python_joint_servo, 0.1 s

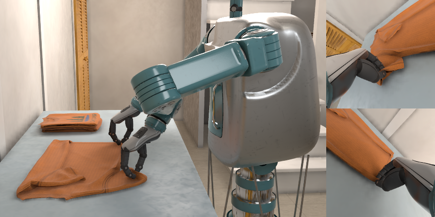R joints 44 48 -66 128 14 -84 74, 440 -185 796, 2 0 -100, 100 -7 2, 0, tips 16 42 122, 20 56 124, 4 57 124. L joints 86 26 -114 126 37 -104 138, 398 138 800, 1 3 -100, -85 -53 -2, 0, tips 16 -42 122, 21 -56 123, 4 -58 123. Torso joints 260. Base. Camera 411 1287 1247, -8 -97 -22, -100 8 1
right.servo_j([0.773, 0.840, -1.146, 2.234, 0.243, -1.466, 1.298])
right.gripper.move(0.000)
right.move_thumb(0.016, 0.042, 0.122)
right.move_index(0.020, 0.056, 0.124)
right.move_middle(0.004, 0.057, 0.124)
left.servo_j([1.503, 0.456, -1.990, 2.202, 0.653, -1.819, 2.417])
left.gripper.move(0.000)
left.move_thumb(0.016, -0.042, 0.122)
left.move_index(0.021, -0.056, 0.123)
left.move_middle(0.004, -0.058, 0.123)
torso.move(0.260)
base.move(0.000, 0.000, 0.000)

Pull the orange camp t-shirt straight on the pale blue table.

right.servo_j([0.800, 0.836, -1.126, 2.233, 0.299, -1.488, 1.277])
right.move_thumb(0.016, 0.047, 0.120)
right.move_index(0.021, 0.053, 0.122)
right.move_middle(0.004, 0.056, 0.123)
left.servo_j([1.558, 0.439, -1.950, 2.179, 0.776, -1.829, 2.351])
left.move_thumb(0.016, -0.045, 0.121)
left.move_index(0.021, -0.053, 0.122)
